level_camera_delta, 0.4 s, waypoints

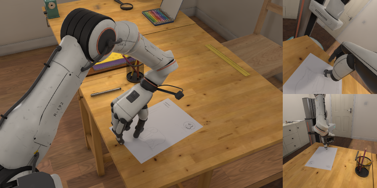R -41 835 753, -9 99 -7, -80 -11 -59, 24, tips 21 35 177, 22 97 178, 9 62 106, -14 57 94, -30 56 85. Camera 864, 0 64 77, 100 0 0

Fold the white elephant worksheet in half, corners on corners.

R490512499500504500501t500499500i500500500m500500500r499500500l501500500
